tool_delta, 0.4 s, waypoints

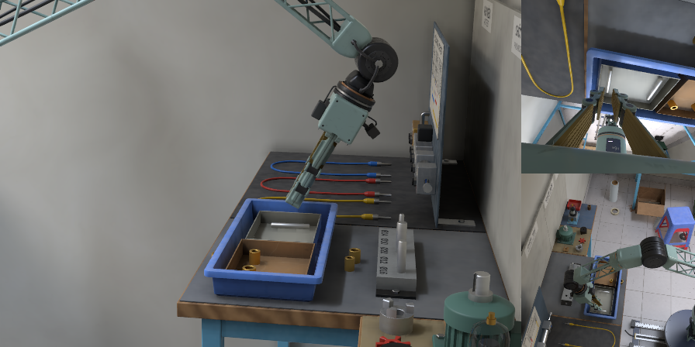R 87 522 1832, -46 89 5, -10 0 -100, 20. Camera 609, 0 25 97, 100 -1 0

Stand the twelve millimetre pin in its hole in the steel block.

R522510544500495500500
